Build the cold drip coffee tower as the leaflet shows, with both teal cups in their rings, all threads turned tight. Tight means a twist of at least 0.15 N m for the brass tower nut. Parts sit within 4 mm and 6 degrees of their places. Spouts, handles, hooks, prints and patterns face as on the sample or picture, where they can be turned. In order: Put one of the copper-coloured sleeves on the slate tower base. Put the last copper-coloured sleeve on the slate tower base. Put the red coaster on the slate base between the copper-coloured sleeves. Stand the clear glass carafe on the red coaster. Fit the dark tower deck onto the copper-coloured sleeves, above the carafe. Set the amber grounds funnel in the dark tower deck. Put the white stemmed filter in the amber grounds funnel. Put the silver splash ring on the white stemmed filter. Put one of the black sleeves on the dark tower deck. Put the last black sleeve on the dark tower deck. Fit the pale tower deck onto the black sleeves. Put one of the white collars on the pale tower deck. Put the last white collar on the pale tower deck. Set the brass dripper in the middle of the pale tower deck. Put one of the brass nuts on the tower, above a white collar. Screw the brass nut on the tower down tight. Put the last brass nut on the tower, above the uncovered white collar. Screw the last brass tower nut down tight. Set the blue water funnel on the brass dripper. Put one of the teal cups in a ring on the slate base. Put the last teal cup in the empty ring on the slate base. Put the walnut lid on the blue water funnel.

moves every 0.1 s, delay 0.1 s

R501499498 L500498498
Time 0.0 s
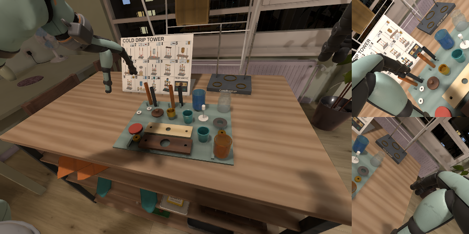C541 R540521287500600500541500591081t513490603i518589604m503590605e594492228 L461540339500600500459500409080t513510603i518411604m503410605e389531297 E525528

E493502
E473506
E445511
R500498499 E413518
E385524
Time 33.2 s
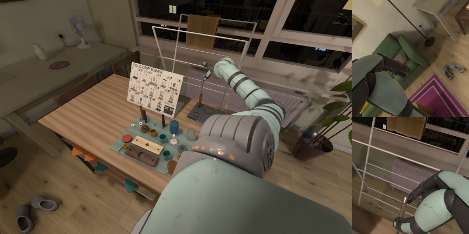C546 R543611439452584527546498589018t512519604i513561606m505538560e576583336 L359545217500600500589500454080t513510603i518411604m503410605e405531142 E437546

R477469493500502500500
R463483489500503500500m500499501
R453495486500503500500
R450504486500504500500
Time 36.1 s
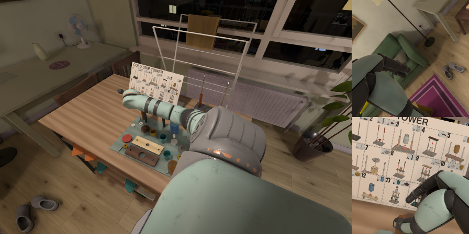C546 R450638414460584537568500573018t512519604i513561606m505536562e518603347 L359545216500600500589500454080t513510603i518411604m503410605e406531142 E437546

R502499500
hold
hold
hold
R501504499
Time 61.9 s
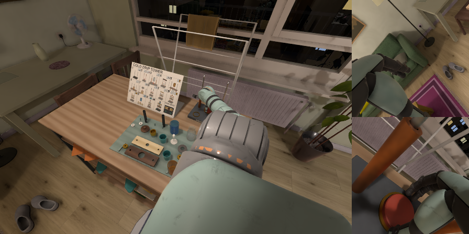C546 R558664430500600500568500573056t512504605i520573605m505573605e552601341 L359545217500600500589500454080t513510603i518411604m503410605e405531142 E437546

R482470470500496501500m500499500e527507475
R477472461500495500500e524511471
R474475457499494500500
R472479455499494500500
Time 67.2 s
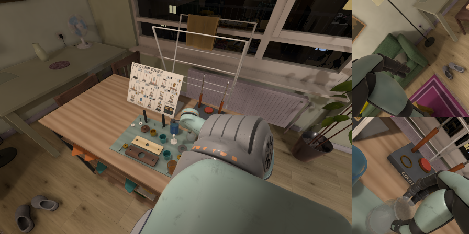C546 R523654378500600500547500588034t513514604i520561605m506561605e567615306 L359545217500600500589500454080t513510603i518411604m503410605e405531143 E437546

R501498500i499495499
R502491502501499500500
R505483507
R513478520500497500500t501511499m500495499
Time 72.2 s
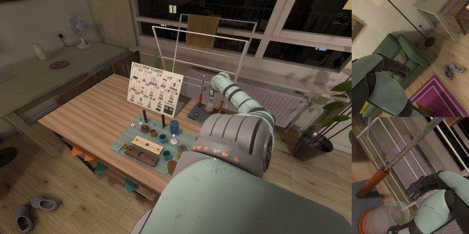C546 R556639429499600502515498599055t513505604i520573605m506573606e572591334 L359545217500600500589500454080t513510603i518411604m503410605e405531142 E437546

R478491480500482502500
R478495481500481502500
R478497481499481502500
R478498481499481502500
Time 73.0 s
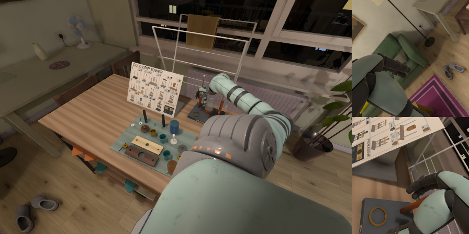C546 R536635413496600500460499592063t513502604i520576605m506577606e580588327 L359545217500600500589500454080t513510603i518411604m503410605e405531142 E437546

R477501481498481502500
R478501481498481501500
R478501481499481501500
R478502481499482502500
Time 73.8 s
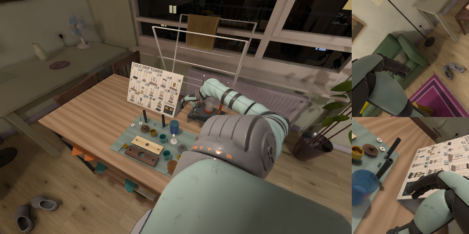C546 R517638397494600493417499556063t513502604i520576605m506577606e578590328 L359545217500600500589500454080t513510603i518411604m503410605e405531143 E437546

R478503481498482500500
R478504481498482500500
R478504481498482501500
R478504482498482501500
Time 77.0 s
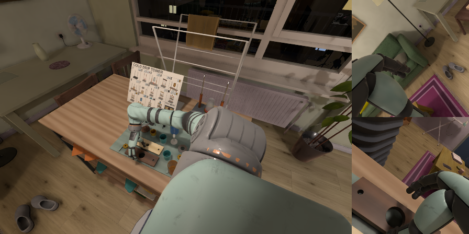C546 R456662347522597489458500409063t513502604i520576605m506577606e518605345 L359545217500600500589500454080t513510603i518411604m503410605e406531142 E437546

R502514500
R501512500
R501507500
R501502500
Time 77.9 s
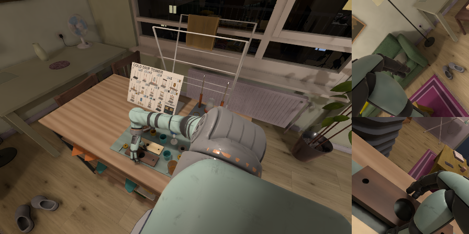C546 R457669348522597490458500409060t513503604i520575605m506575606e516608343 L359545217500600500589500454080t513510603i518411604m503410605e406531142 E437546

Rt500505500i500495500m500495500
Rt500505500i500495500m500495500
Rt500501500i499500500m500499500
Rt500508500i499498500m500497499
Rt501516499i499494500m500494499
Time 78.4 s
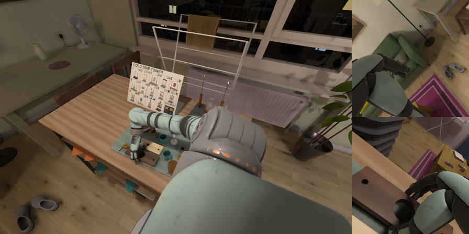C546 R457669348522597490458500409053t513506604i520571605m506571606e516608343 L359545217500600500589500454080t513510603i518411604m503410605e406531142 E437546

Rt501520498i500491499m499492498
Rt501518498
Rt501519497i500490499m500490498
hold
hold
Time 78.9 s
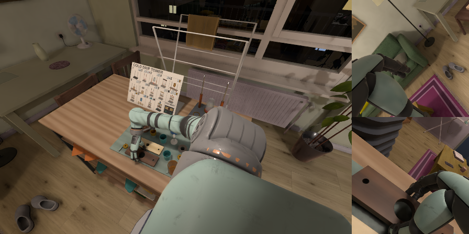C546 R457669348522597490458500409050t513509605i520571605m505571605e516608343 L359545216500600500589500454080t513510603i518411604m503410605e406531142 E437546

R501489500
R503478502500502500500
R509467507500507500500
R515459511500512500500
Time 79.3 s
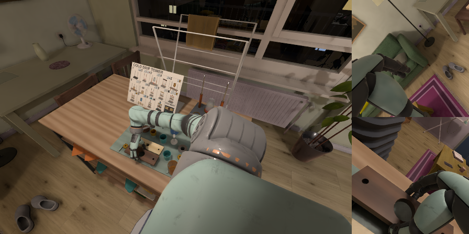C546 R457665348522597490457501410050t513509604i521571605m506571605e519607344 L359545216500600500589500454080t513510603i518411604m503410605e406531142 E437546

R519461514499516500500
R521466516499518500500
R522471517499519500500
R521474517499519500500
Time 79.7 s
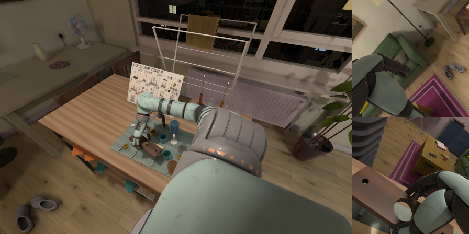C546 R464649354519597486437501422050t513509604i521571605m506571605e533599349 L359545216500600500589500454080t513510603i518411604m503410605e406531142 E437546

R521476517500519500500e530488500
R521478517500518500500
R521479517500518500500
R521480516500519500500
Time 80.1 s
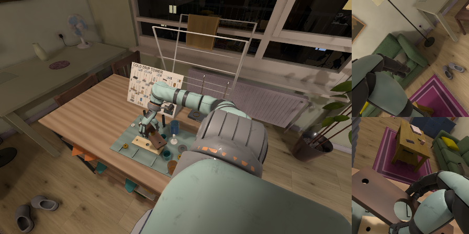C546 R473639361514597480418500443050t513509604i521571605m506571605e547593349 L359545217500600500589500454080t513510603i518411604m503410605e405531142 E437546

R522481516499519500500
R522482516500518500500
R522483516500518500500
R521483516500518500500
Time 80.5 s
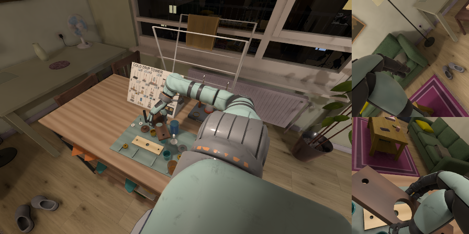C546 R482631369508597477405500469050t513509604i521571605m506571605e559587347 L359545217500600500589500454080t513510603i518411604m503410605e405531142 E437546

R521484516500519500500
R521484516500519500500
R521484515500518500500e518494489
R522485515500518500500
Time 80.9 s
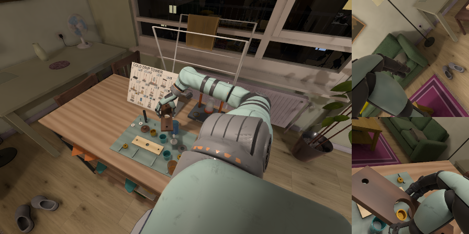C546 R491624376500597475400500497050t513509604i521571605m506571605e569582343 L359545217500600500589500454080t513510603i518411604m503410605e405531142 E437546

R521485516500519500500
R521485516500519499500
R521486515500518499500
R521487515500518500500
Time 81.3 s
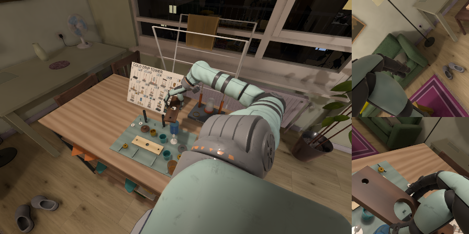C546 R500618384493597476403500526050t513509604i521571605m506571605e576578338 L359545217500600500589500454080t513510603i518411604m503410605e405531142 E437546

R521487515500518500500
R521487515500518500500
R520487515500519500500
R520487515500519500500
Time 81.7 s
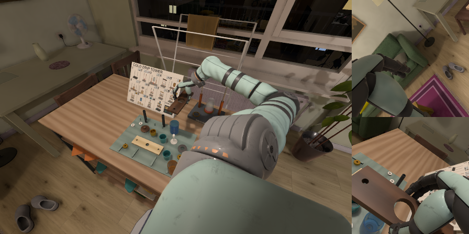C546 R509613391487597478414500551050t513509604i521571605m506571605e581575334 L359545217500600500589500454080t513510603i518411604m503410605e405531142 E437546

R521488515500518500500
R521489516500518500500
R520489516501519499500
R520488515501519499500
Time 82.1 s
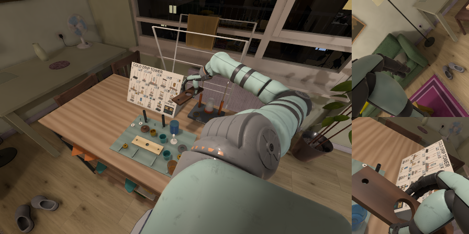C546 R518608398481597482432500574050t513509604i521571605m506571605e585571331 L359545217500600500589500454080t513510603i518411604m503410605e405531142 E437546

R520489515500519500500e504497495
R520490515500518500500e501506496
R520490515500518500500e500503499
R521491515500519500500e501498500
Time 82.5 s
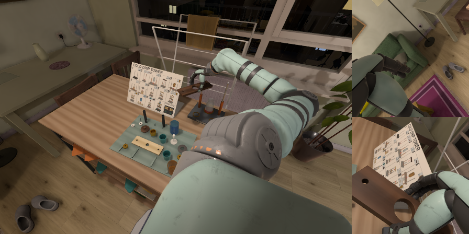C546 R527604406477597489456500590050t513509604i521571605m506571605e587570329 L359545217500600500589500454080t513510603i518411604m503410605e405531142 E437546

R520490515500519499500e500502499
R519491515500519499500e498504501
R520491515500519500500
R520492515501518500500
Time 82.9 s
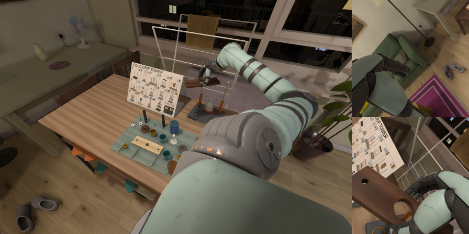C546 R536601413475597495484501599050t513509604i521571605m506571605e586571329 L359545217500600500589500454080t513510603i518411604m503410605e405531142 E437546

R520493515501518499500
R520494515500519499500
R519495515500519500500
R519496515500518500500
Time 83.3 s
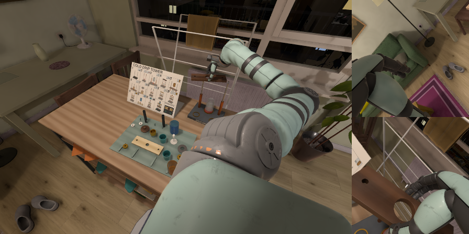C546 R545598420475597502512501599050t513509604i521571605m506571605e586567330 L359545217500600500589500454080t513510603i518411604m503410605e405531142 E437546

R519498515500518499500
R519500515500519499500
R517505513500516499500
R513508510500513499500
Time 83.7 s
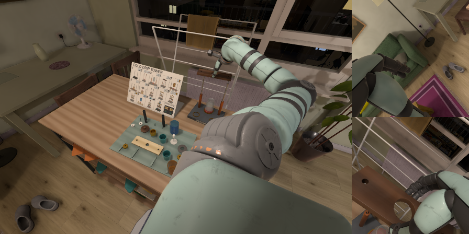C546 R554598428476597509540502592050t513509604i521571605m506571605e584564334 L359545217500600500589500454080t513510603i518411604m503410605e405531142 E437546

R507505505501508500500
hold
hold
hold
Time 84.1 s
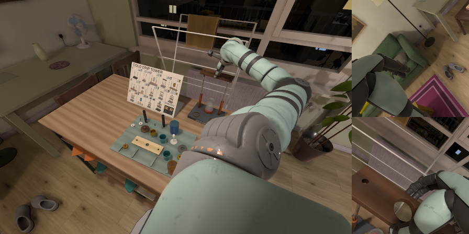C546 R558601431478597512551501586050t513509604i521571605m506571605e582564336 L359545217500600500589500454080t513510603i518411604m503410605e405531142 E437546

hold
hold
R499498498
hold
hold
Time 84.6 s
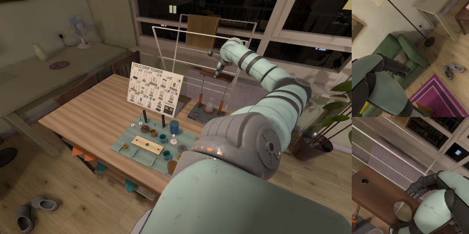C546 R557601431478597512551501586050t513509604i521571605m506571605e583564336 L359545217500600500589500454080t513510603i518411604m503410605e405531142 E437546

hold
R501500499
R501503499500501500500
hold
R500499499
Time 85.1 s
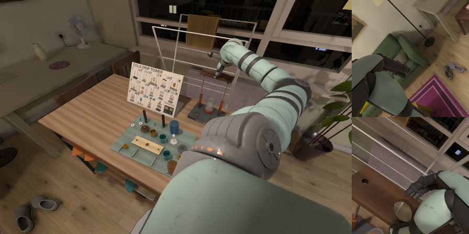C546 R558602431478597512551501586050t513509604i521571605m506571605e583565336 L359545217500600500589500454080t513510603i518411604m503410605e405531142 E437546

hold
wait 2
R500499499
R500501499500501500500
R500502499
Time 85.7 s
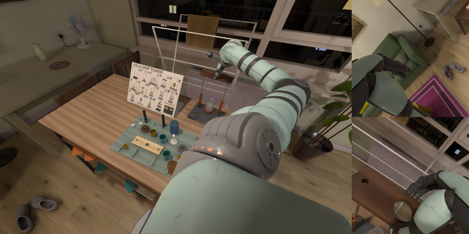C546 R558603431478597512552501586050t513509604i521571605m506571605e582565336 L359545217500600500589500454080t513510603i518411604m503410605e405531142 E437546

R500502499
R500503499
R500503498
R500503498
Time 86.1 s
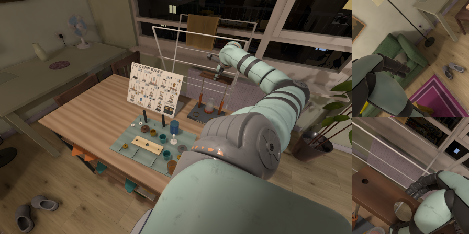C546 R558605431478597512552501585050t513509604i521571605m506571605e582566336 L359545217500600500589500454080t513510603i518411604m503410605e405531142 E437546

R499502499
R499502499
R500503499
R500502499
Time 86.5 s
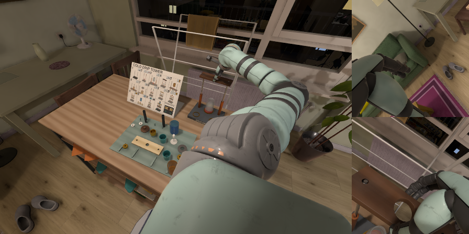C546 R558607431478597512552501585050t513509604i521571605m506571605e582567336 L359545217500600500589500454080t513510603i518411604m503410605e405531142 E437546

R500501499
hold
R500499498
hold
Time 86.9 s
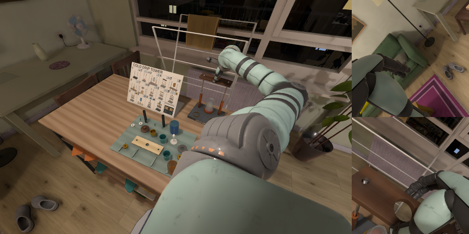C546 R558608431478597512552501585050t513509604i521571605m506571605e582567335 L359545217500600500589500454080t513510603i518411604m503410605e405531142 E437546

R500498499t502519497m499491499
R500499499
R500505499
R500513499
R500520499
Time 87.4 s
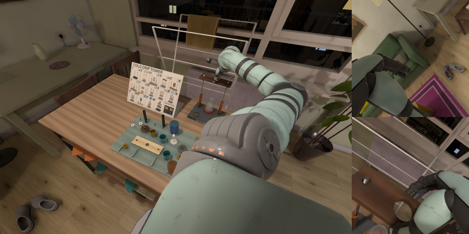C546 R558610431478597512552501585050t513509604i521571605m506571605e582568335 L359545217500600500589500454080t513510603i518411604m503410605e405531142 E437546

R500525499500500499500
R500529499
R500530499
R500530499
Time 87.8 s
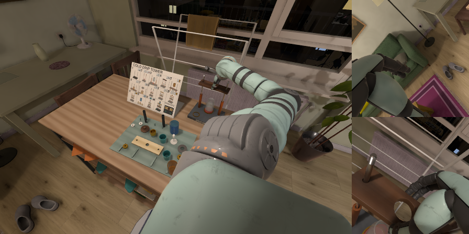C546 R558622431479597512552501585050t514509604i521571605m505571605e580574335 L359545217500600500589500454080t513510603i518411604m503410605e405531142 E437546

R500529499
R500524499
R500519498
R500512499
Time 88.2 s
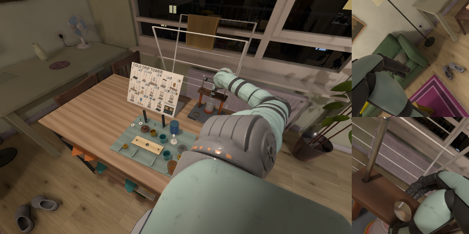C546 R558635431479597512552501585050t514509604i521571605m505571605e577581335 L359545217500600500589500454080t513510603i518411604m503410605e405531142 E437546

R500506499
hold
Rt500518498
hold
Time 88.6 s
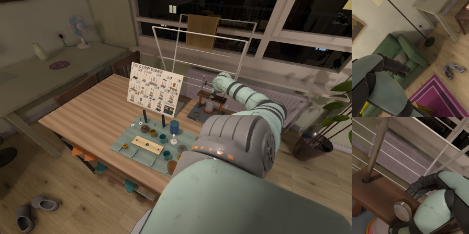C546 R558639431479597512552501585050t514509604i521571605m505571605e576583335 L359545217500600500589500454080t513510603i518411604m503410605e405531142 E437546

hold
Rt500510499i499495500m500495499
R500497499t501500500i500501500m500500501
R500496499t501499500m500501500
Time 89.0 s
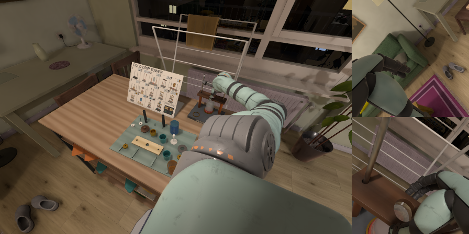C546 R558639431479597512552501585050t513508604i520571605m505571605e576583335 L359545217500600500589500454080t513510603i518411604m503410605e405531142 E437546

Rt501499500i500502500m500502500
R500497499t500499500i500502500m500502500
R500495499t500498500i500503500m500503500
R500488499t500492500i500507500m500508500
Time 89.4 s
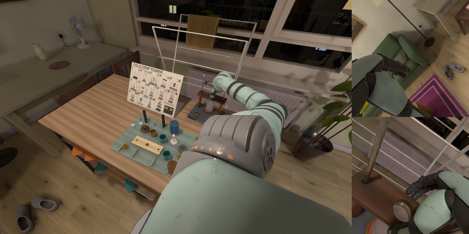C546 R558638431479597512552501585055t514506604i520573605m506574606e576583335 L359545217500600500589500454080t513510603i518411604m503410605e405531142 E437546

R500480499i500506500m500506499
R500466499t499495500
R500453499
R501448498
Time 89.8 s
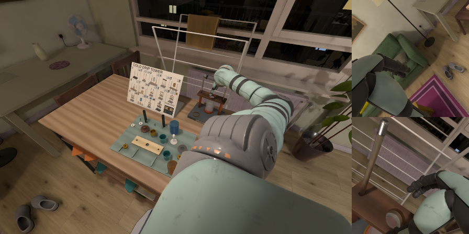C546 R558627431479597512552501585068t513499604i520580605m506580605e579578335 L359545217500600500589500454080t513510603i518411604m503410605e405531142 E437546

R500447499
R499448499
R499451499e503474504
R500460499e502481502
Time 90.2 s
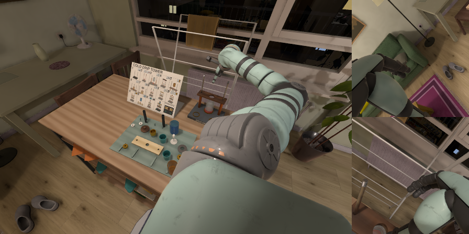C546 R558605431479597512552501585069t513499604i520580605m506580605e582568336 L359545217500600500589500454080t513510603i518411604m503410605e405531142 E437546

R500470499e499493503
R500481499e497502504
R500490500e497504503
R500495500e498503502
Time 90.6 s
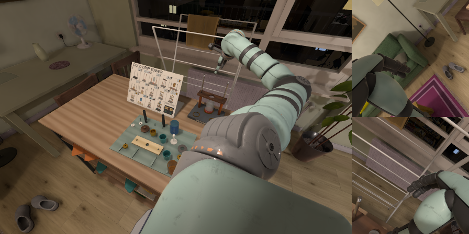C546 R558594431479597512552501585069t513499604i520580605m506580605e582563337 L359545217500600500589500454080t513510603i518411604m503410605e405531142 E437546

hold
hold
hold
R498498498
R485498498500497500500
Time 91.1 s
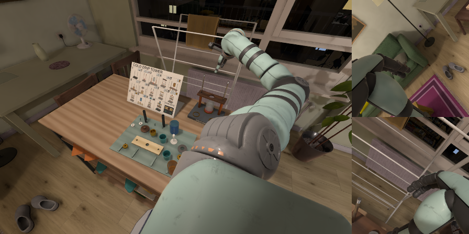C546 R558593431479597512552501585069t513499604i520580605m506580605e582564337 L359545217500600500589500454080t513510603i518411604m503410605e405531142 E437546

R452497496500488500500
R409494487500477498500e482498518
R375491470501468496500e474493525
R360489446501461495500e469489527
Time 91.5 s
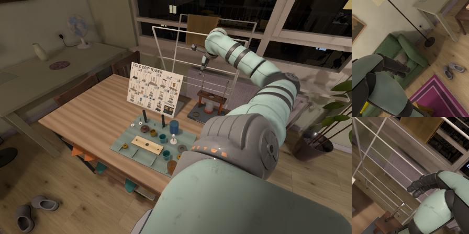C546 R529592427479598507530500595069t513499604i520580605m506580605e577563341 L359544217499600500589500454080t513510603i518411604m503410605e404531142 E437546

R367491422501458493500e466485526
R391493406502458491500e467478523
R425499403501463491500e471479517
R456503415501470491500e480481511
